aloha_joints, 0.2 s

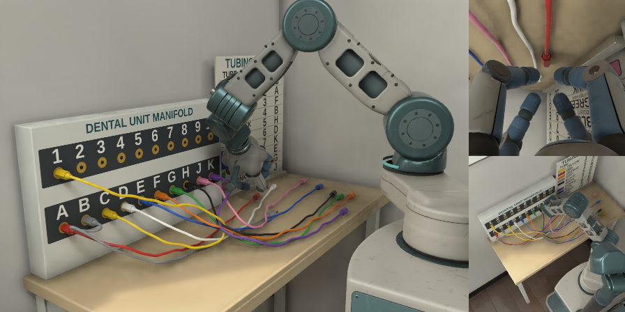R joints 53 -75 40 104 53 28 21, 578 -229 878, 19 -68 -71, 82 -29 50, 32, tips 0 -26 158, 26 0 157, 0 26 158, -25 0 157. Torso joints 563. Camera -70 745 1212, 58 -79 -23, -81 -59 -1
[0.929, -1.305, 0.700, 1.823, 0.922, 0.492, 0.374, 0.20, 0.000, -0.026, 0.158, 0.026, 0.000, 0.157, 0.000, 0.026, 0.158, -0.025, 0.000, 0.157, 0.563]

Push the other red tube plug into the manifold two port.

[0.932, -1.289, 0.739, 1.812, 0.905, 0.463, 0.387, 0.20, 0.000, -0.026, 0.157, 0.026, 0.000, 0.157, 0.000, 0.026, 0.158, -0.025, 0.000, 0.157, 0.563]
